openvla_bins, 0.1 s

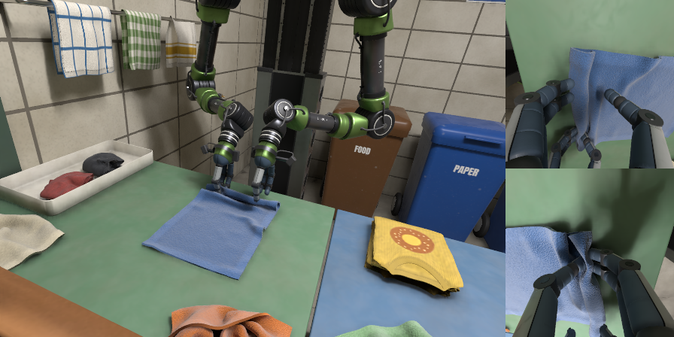R -102 65 902, -14 95 29, 35 -23 91, 0, tips 0 -11 146, 12 6 147, -12 6 148. L 23 71 838, -13 94 32, -35 26 -90, 44, tips 0 30 145, 12 -30 146, -12 -30 146. Base. Camera 1273, 8 -90 -43

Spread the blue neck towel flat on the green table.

128 128 128 128 128 128 0 128 128 128 128 128 128 128 128 128 128 128 128 127 128 128 87 128 128 128 128 128 128 128 128 128 128 128 128
